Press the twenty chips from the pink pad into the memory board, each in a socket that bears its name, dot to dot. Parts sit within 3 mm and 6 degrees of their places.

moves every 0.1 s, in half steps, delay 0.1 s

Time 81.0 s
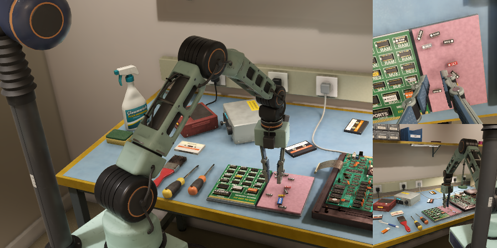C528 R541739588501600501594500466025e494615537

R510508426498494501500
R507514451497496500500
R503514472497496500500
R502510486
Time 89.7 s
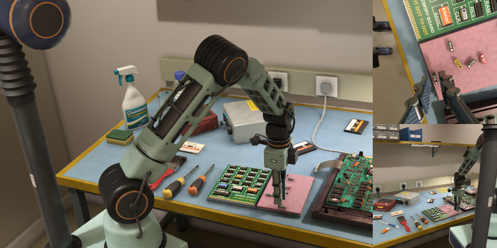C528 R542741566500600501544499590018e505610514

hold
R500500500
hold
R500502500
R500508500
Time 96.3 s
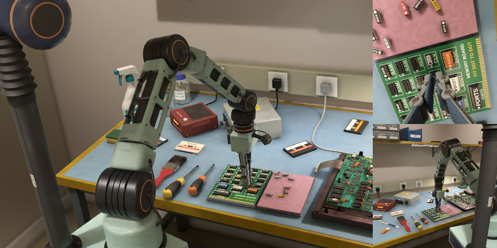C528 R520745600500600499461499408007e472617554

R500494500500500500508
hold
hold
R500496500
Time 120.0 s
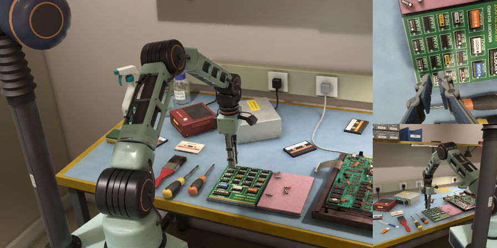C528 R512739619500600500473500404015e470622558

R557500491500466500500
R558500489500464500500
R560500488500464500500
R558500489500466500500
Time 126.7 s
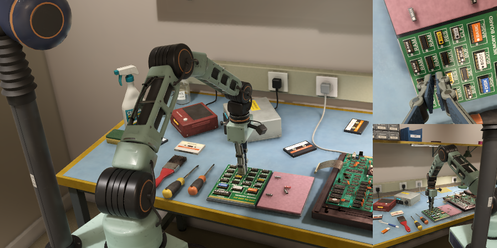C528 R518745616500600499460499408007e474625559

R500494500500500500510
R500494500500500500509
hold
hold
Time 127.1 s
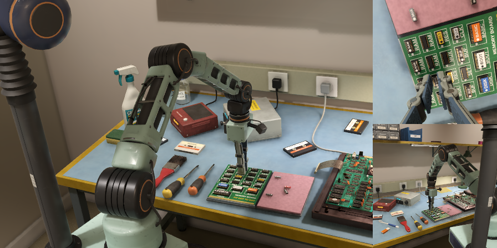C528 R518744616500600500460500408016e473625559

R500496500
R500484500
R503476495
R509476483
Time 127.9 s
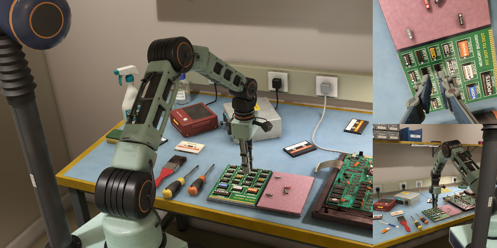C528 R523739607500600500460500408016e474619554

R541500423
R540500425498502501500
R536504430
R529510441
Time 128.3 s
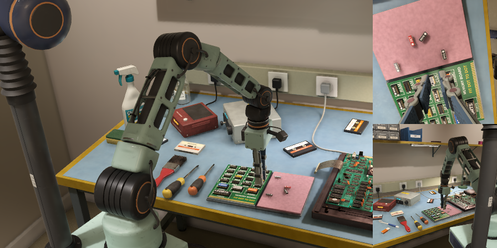C528 R532739590500600500460500409019e479614547

R523512458
R512512477
R506510488
R502506496
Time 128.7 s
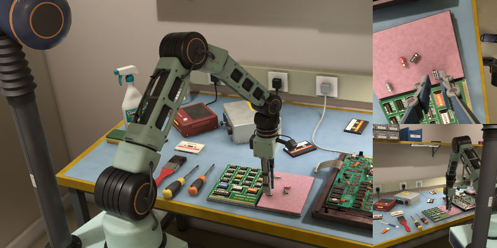C528 R536741582500600499460499409019e483613544

hold
hold
hold
R500508500
R500516500
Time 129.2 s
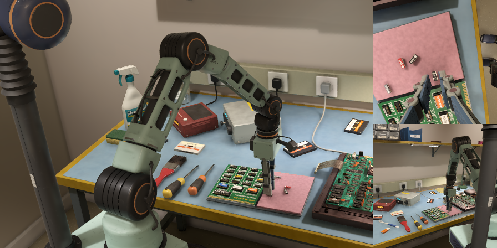C528 R536742582500600499460499409019e483613544

R500518500500502500500
R500516500
hold
hold
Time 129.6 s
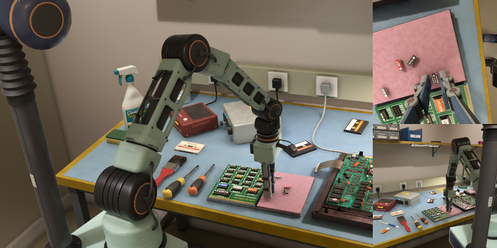C528 R536745582500600499459499409019e484615545

R500500500502500499481
hold
hold
hold
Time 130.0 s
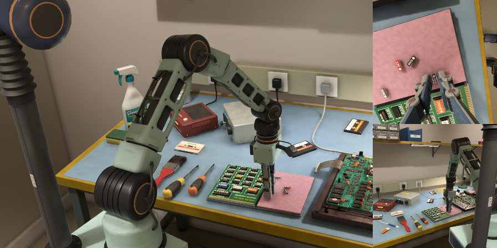C528 R536746582500600500459500409011e484615545

hold
hold
hold
hold
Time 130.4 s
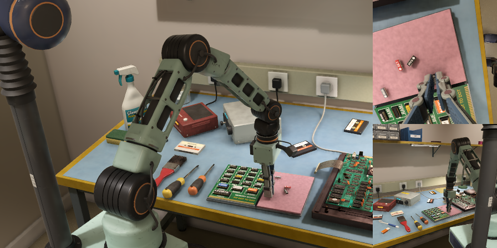C528 R536746582500600500459500409007e484615545

R500484500
R500472500500492500500
R500480500498454501500
R500494500498414501500
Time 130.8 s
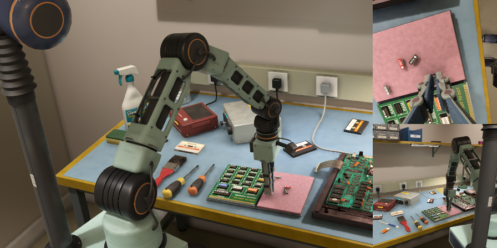C528 R536742582500600500461500408007e483613544

R500500500501396502500
R500500500501394502500
R500500500500394500500
R500500500500392500500
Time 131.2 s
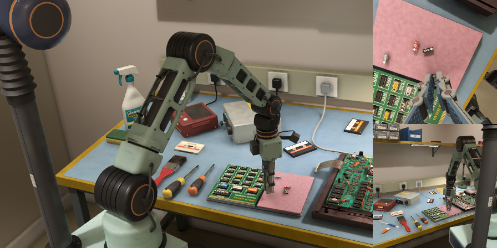C528 R536742582500600499531499405007e488612539

R500500500501392502500
R500500500501394502500
R500502500501394502500
R500500500501392502500
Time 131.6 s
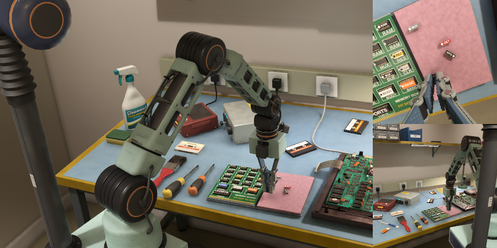C528 R536742582501600500591499458007e494612533

R500500500503394500500
R500498503502398499500
R494490515500422500500
R489482532500448500500
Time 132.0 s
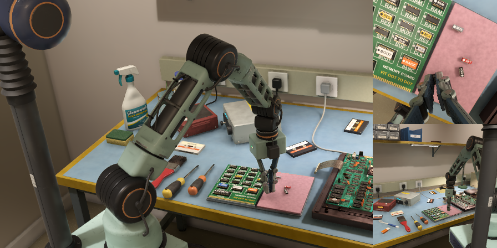C528 R536742582501600501593499536007e500613527

R482488551500458500500
R475496568500460500500
R472502584500462500500
R470502591500462500500
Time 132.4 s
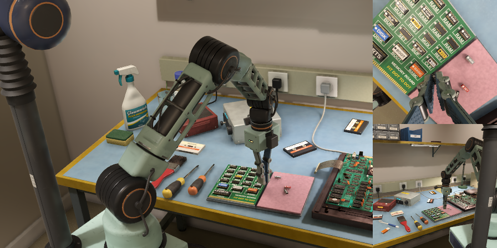C528 R532739593500600500574499567007e501616530

R474506580502462499500
R479512560503464500500
R487514538503466500500
R492516522501472502500
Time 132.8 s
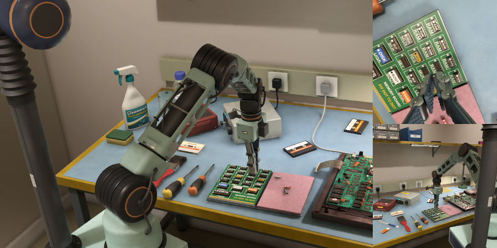C528 R527740610500600500552500585007e501624540

R496510508500484500500
hold
R500500500
hold
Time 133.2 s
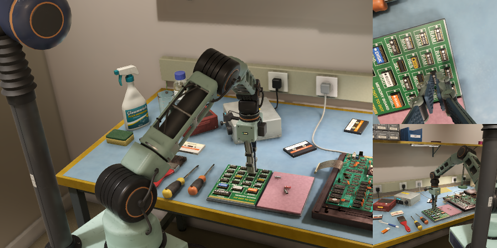C528 R526742613500600501540500592007e501627541

R500502500
R500504500
R500510500
R500512500
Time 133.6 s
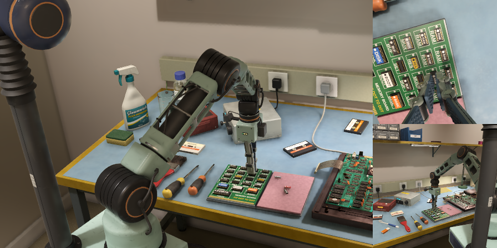C528 R526743613500600501540500592007e502627542

R500514500
R500522500
R500534500
R500540500
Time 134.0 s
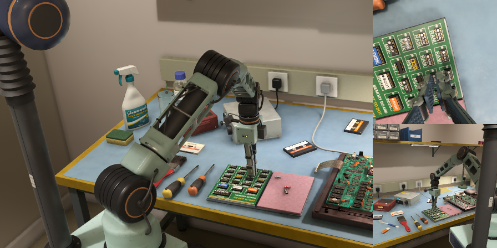C528 R526745613500600501540499592007e502628542

R500540500
R500526500
R500510500
R500502500
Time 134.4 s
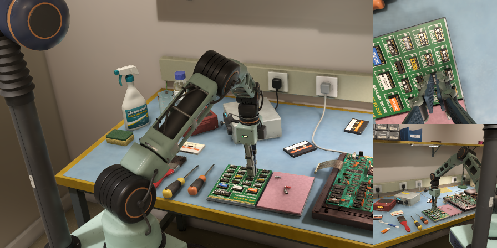C528 R526745613500600501540499592007e502628542

R500496500
R500494500
hold
hold
R500494500500500500510
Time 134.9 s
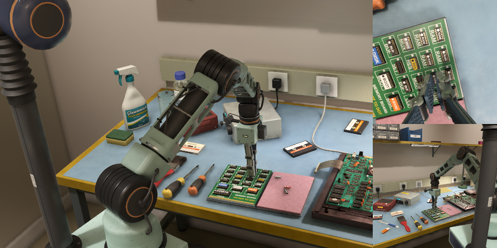C528 R526745613500600501540500592007e502628542

R500494500500500500508
hold
hold
R500496500
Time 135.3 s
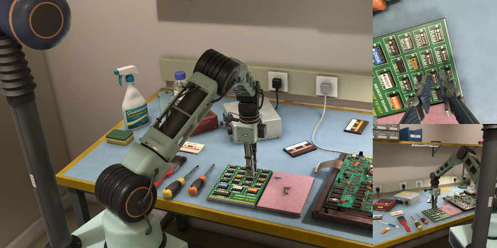C528 R526744613500600501540499592017e502627542

R500484500
R503476495500508500500
R508476488500520500500
R518484478500530500504
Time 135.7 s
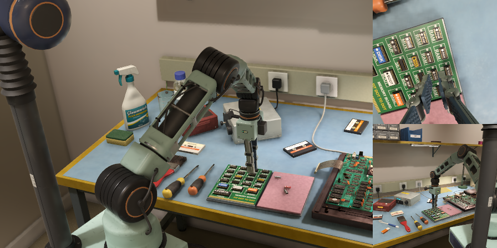C528 R526740612500600501544499590015e501626541

R529494466500536500500
R536500456500538500500
R542498451500536500500
R541500446498536501500
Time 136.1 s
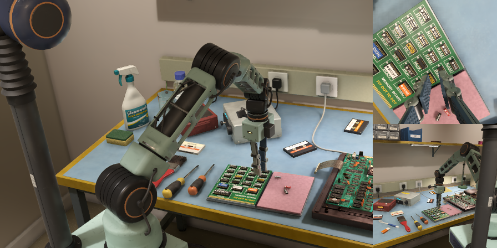C528 R533739604500600501566499575019e501622537

R544500447500536500500
R544502447500536500500
R544500447500538500500
R539502453498538501500
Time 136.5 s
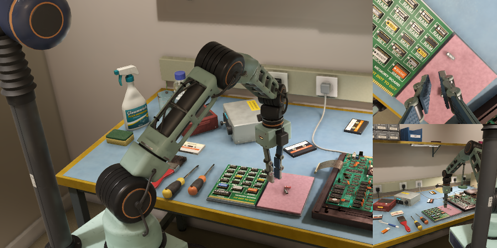C528 R543739592500600501585499553019e504619531

R533508461497536500500
R523514474499532498500
R513514484500528500500
R507510492500522500500
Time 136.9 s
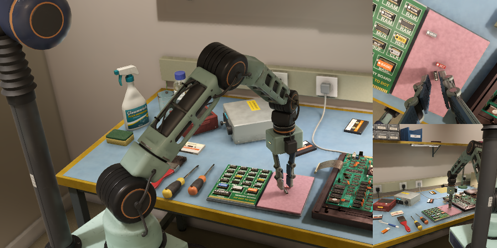C528 R549741584500600501596499529019e505618528

hold
hold
hold
hold
R500508500
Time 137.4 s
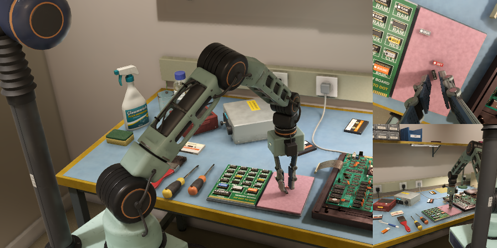C528 R550742584500600501597499522019e505619529

R500516500
R500518500
R500516500
hold
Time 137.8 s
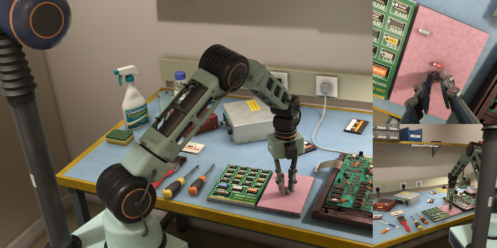C528 R550745584500600501597499523019e506620529

hold
R498500501500500500481
hold
R500500500
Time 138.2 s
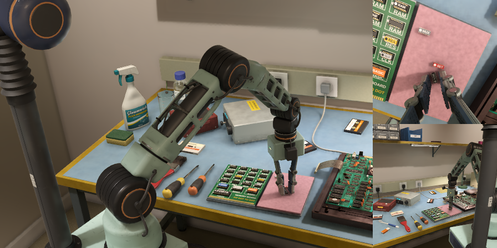C528 R549746584500600501597500523016e506621530

hold
hold
hold
hold
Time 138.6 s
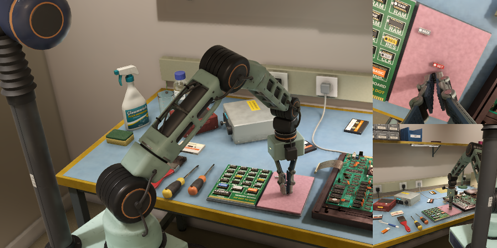C528 R549745584500600500597500523007e506621530

hold
R500486500
R500472500500506500500
R499478498500542500500
